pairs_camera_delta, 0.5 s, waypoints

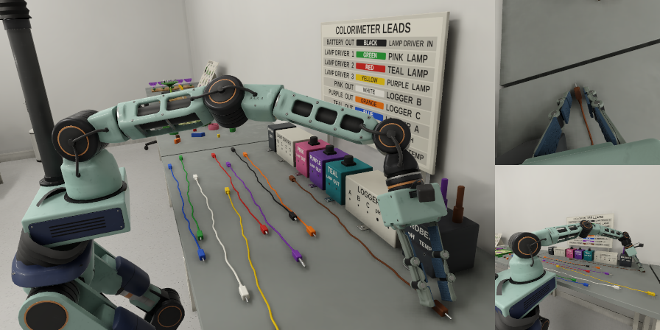R 327 219 667, 20 96 -19, -96 15 -22, 30. Base. Camera 1266, -7 -94 -33

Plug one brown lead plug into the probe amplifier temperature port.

position x=+0 y=+11 z=+4
